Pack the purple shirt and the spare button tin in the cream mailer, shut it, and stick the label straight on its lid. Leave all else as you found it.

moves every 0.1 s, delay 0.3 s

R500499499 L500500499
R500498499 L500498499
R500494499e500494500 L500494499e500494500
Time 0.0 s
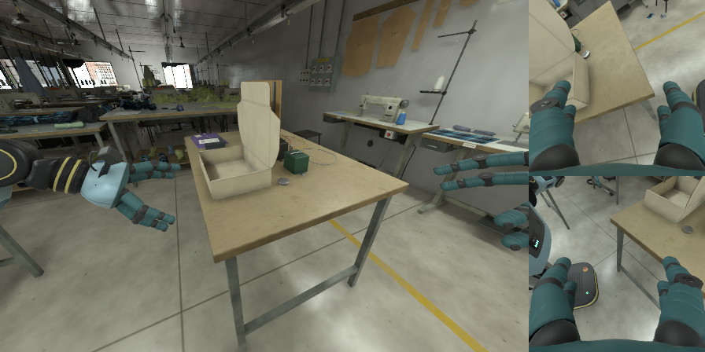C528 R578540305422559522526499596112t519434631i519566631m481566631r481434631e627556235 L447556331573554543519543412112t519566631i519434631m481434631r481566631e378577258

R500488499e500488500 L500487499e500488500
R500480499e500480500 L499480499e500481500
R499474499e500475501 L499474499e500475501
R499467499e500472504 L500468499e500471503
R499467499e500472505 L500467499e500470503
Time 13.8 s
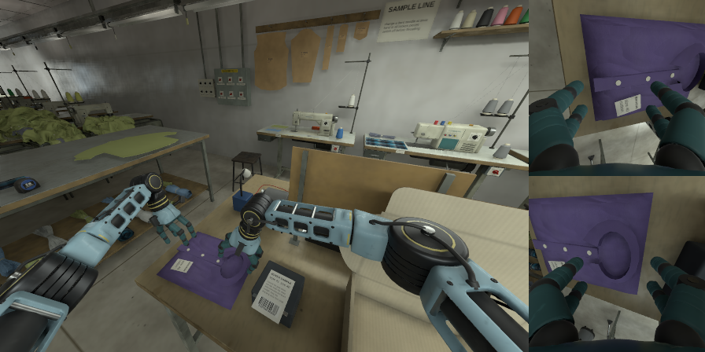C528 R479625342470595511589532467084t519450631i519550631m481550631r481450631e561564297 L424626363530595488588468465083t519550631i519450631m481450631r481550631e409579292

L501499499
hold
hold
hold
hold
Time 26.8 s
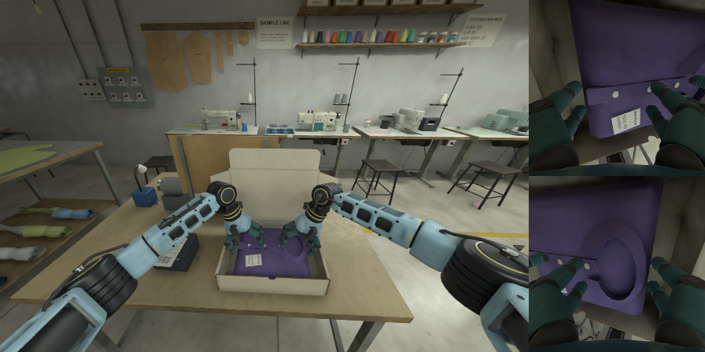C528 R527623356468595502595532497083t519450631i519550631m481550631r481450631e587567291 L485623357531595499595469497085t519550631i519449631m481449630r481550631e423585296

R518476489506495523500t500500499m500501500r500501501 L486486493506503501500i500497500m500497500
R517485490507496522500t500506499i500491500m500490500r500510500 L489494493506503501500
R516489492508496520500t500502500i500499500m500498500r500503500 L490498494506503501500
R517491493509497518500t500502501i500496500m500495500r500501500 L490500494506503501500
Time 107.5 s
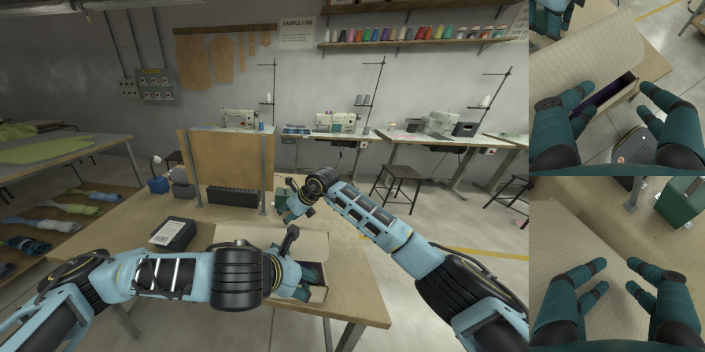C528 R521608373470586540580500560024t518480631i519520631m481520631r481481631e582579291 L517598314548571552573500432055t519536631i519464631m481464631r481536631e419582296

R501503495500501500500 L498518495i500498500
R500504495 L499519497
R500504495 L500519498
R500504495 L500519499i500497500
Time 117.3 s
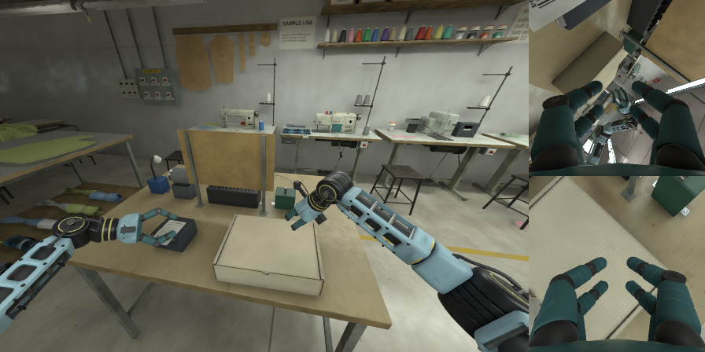C528 R527607366471587540581500559024t518480631i519520631m481520631r481480631e590581287 L423606355584533543503418558036t519526631i519474631m481474631r481526631e384593256

L457538482520512520500
L464532484517510517500
L473523487513508513500
L485514492508505508500
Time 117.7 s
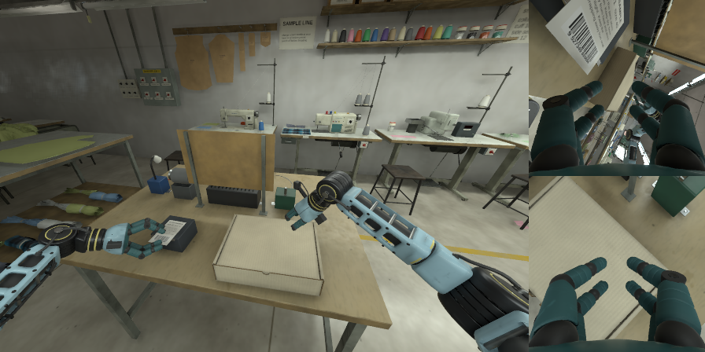C528 R527607366471587540581500559024t518480631i519520631m481520631r481480631e590581287 L412615352582540542523412541036t519526631i519474631m481474631r481526631e384593255

L493507495
L498502498
hold
L501499499500500501500
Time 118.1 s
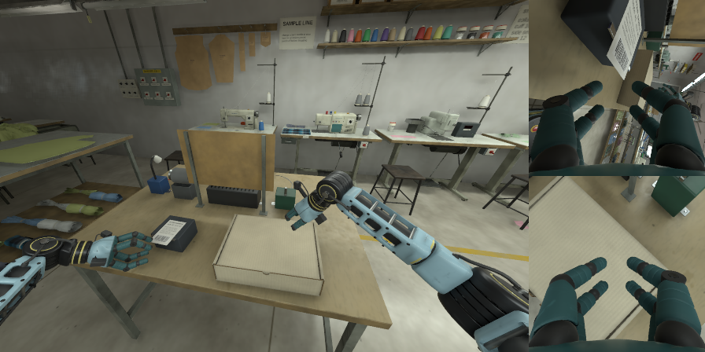C528 R527607366471587540581500559024t518480631i519520631m481520631r481480631e590581287 L402624348579546541540411523036t519526631i519474631m481474631r481526631e384594253

hold
hold
hold
hold
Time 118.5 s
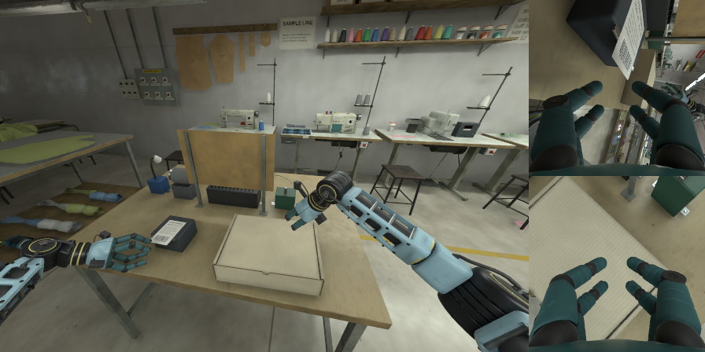C528 R527607366471587540581500559024t518480631i519520631m481520631r481480631e590581287 L401625348579546541541411521036t519526631i519474631m481474631r481526631e384594253

hold
L502498499
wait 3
L505500505
L509502512500501500500t500495500i500505500m500505500r500495500
L512503516t500495499i500507499m500507499r500493499
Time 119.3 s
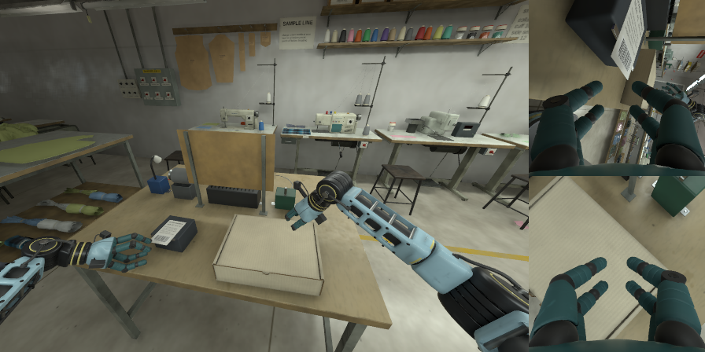C528 R527607366471587540581500559024t518480631i519520631m481520631r481480631e590581287 L401625348578547541542412522036t519526631i519474631m481474631r481526631e384594253

L512503517t500496500i500504500m500504500r500496500
L512503515t500494499i500508498m500508498r500492498
L511503513t500501500i500501500m500501500r500500501
L508502509t500501500i500499500m500499500
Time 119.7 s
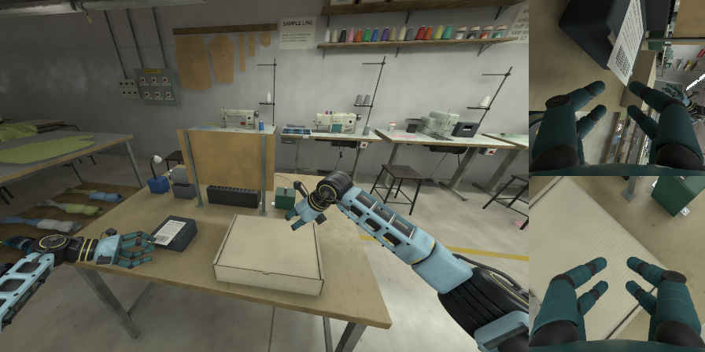C528 R527607366471587540581500559024t518480631i519520631m481520631r481480631e590581287 L403626352579547540542412521027t519522631i519479631m481479631r481521631e385594257

Li500497501m500497501r500503501
hold
Lt500496501i500504501m500504501r500494500
Lt500496500m500505500r500494500
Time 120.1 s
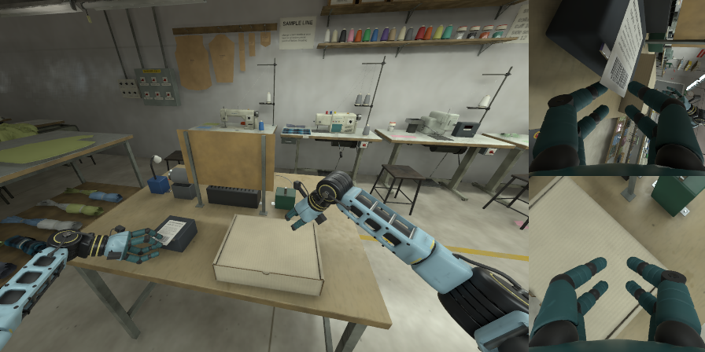C528 R527607366471587540581500559024t518480631i519520631m481520631r481480631e590581287 L406627356579547540542412521024t519521631i519481630m481481631r481520631e388595262

Lt500495500i500505500m500505500r500494500
Lt500495500i500506500m500506500r500494500
Lt500495500i500506500m500505500r500494500
Lt500495500i500506500m500505500r500494500
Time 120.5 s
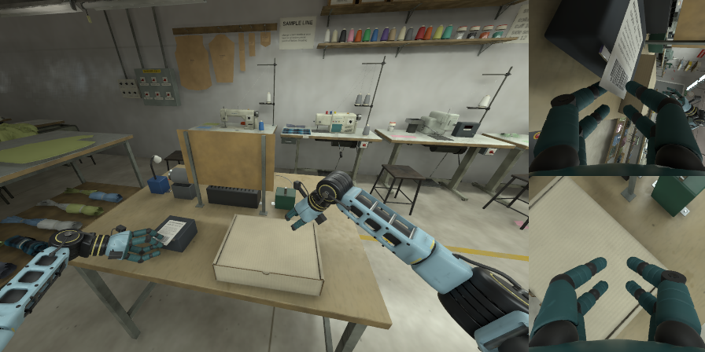C528 R527607366471587540581500559024t518480631i519520631m481520631r481480631e590581287 L407627357579547540542412521019t519518631i519483631m481483631r481516631e388595262

Lt500495500i500506500m500506500r500494500
Lt500495500i500506500m500505500r500494500
Lt500495500i500506500m500506500
hold
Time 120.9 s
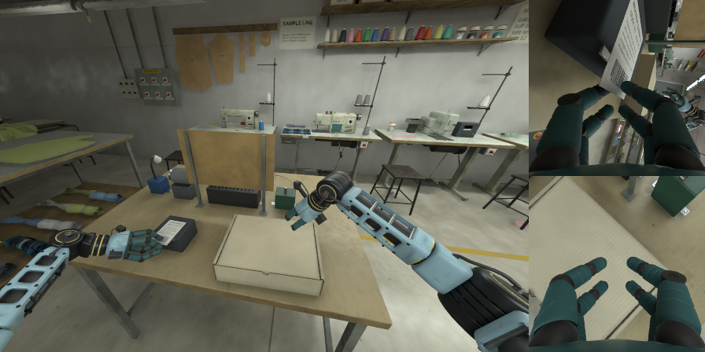C528 R527607366471587540581500559024t518480631i519520631m481520631r481480631e590581287 L407627357579547540542412521006t519512631i519490631m481489631r481509631e388595262

Lt500495497i500509495m500509495r500491495
Lt500489494i500518489m500517490r500482490
L501499498t500485492i500524485m500523486r500476485
L500496494i500522487
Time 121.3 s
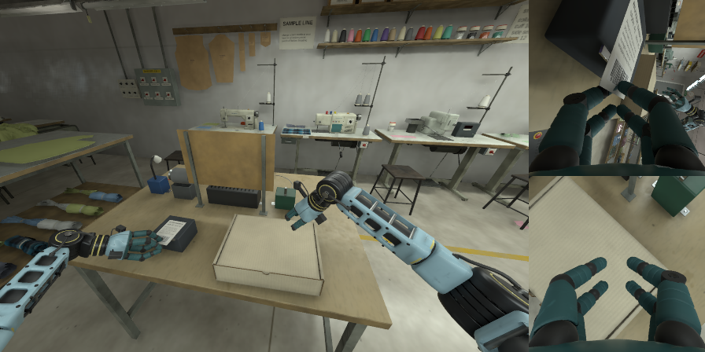C528 R527607366471587540581500559024t518480631i519520631m481520631r481480631e590581287 L406627357579547540542412521000t519508632i519493632m481493632r481507632e388595262

L499493489i500522487r500477486
L498490485
L497486485
L498478489501500498500
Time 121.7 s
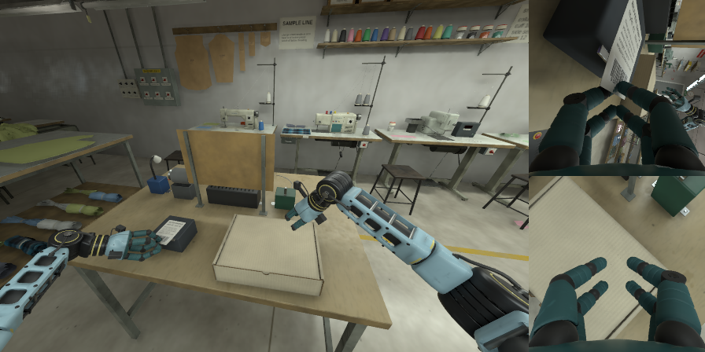C528 R527607366471587540581500559024t518480631i519520631m481520631r481480631e590581286 L406626355579547540542412521000t519507630i519496630m481494631r481505631e387595260

L500470493502500496500
L501467496503500495500
L501469497503500495500
L501477498
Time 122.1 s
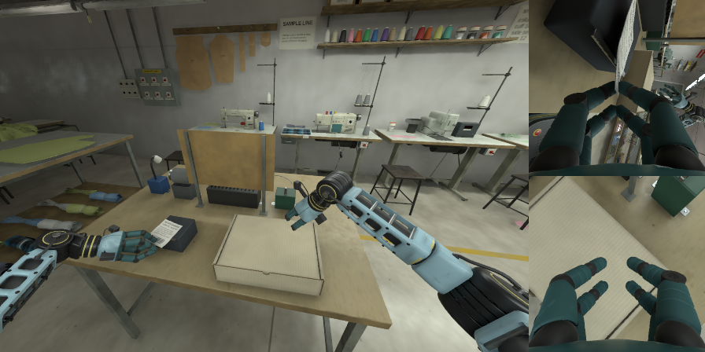C528 R527607366471587540581500559024t518480631i519520631m481520631r481480631e590581287 L405622352579546541541411521000t519507630i519496630m481494631r481505631e385594257

hold
L501494499
hold
hold
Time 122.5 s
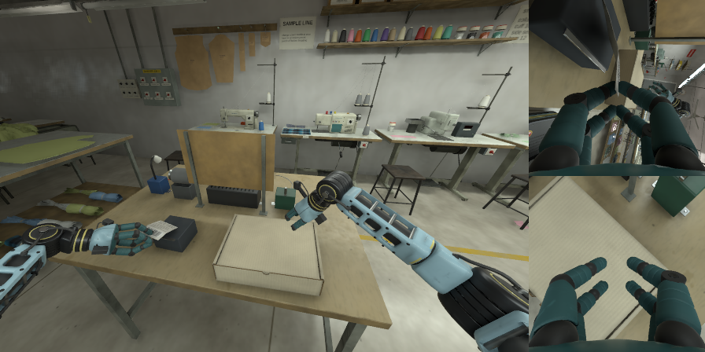C528 R527607366471587540581500559024t518480631i519520631m481520631r481480631e590581287 L405613352581541542537409519000t519507630i519496630m481494631r481505631e383592255

hold
R499500501501496502500t500505500i500495500m500495500r500506500 L514493494502500497500
R497500503502492503500 L527488490503500495500e500509484
R497501505502489504500t500505500m500495500r500506500 L536485486505500493500
